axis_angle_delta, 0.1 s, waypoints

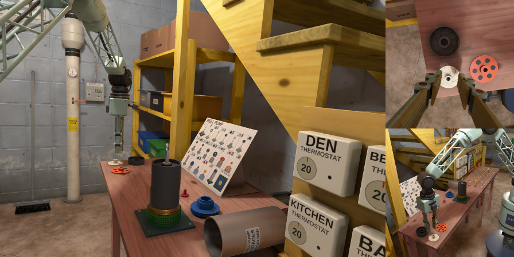R 745 -446 89, -1 0 -100, -97 24 1, 39. Camera -472 -287 386, 90 -41 -15, -40 -91 7

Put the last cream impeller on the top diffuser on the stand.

position: 0.0 -0.1 0.0; rotation: -0.10 -0.99 0.00 0.8
